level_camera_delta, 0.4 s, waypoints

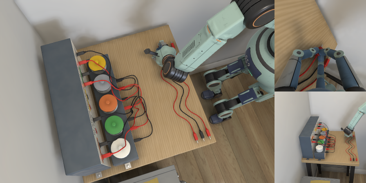R 87 1000 561, -15 65 75, 78 -38 49, 3, tips 0 -12 145, 3 2 141, -10 8 146. Camera 1026, -2 94 33, 100 2 0

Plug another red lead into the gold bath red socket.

R502460489500500500497t500507497i501502502m508489494
